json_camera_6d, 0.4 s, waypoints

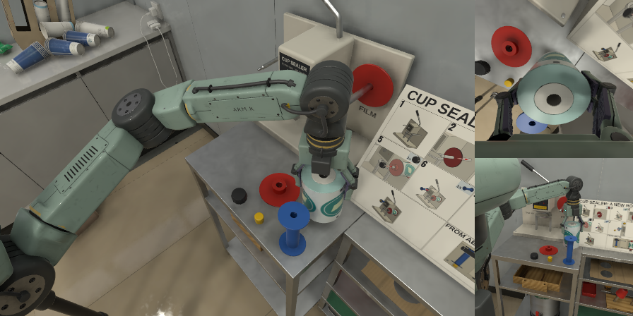R 184 57 588, 21 63 75, 92 13 -37, 89. Base. Camera 1446, -13 -64 -75
{"arm": {"position": [0.184, 0.057, 0.588], "rotation": [0.333, -0.768, 0.547, 0.919, 0.134, -0.371], "gripper": 0.089}, "base": [0.000, 0.000, 0.000]}

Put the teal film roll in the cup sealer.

{"arm": {"position": [0.158, 0.026, 0.569], "rotation": [0.088, -0.866, 0.493, 0.827, -0.213, -0.521], "gripper": 0.076}, "base": [0.000, 0.000, 0.000]}
